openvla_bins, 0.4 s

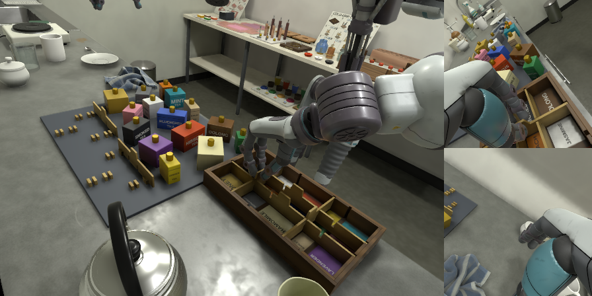R -358 -499 974, -10 82 56, -76 30 -57, 119, tips 21 -14 152, 30 130 154, 6 130 155. L 87 47 621, -16 79 60, 66 54 -53, 2, tips 21 -45 153, 34 -67 155, 9 -68 154. Base. Camera 1339, 10 -82 -56

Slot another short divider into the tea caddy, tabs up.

128 128 128 128 128 128 255 128 128 128 128 128 128 128 128 128 128 125 126 128 128 128 23 128 132 128 128 125 128 128 125 128 128 128 128
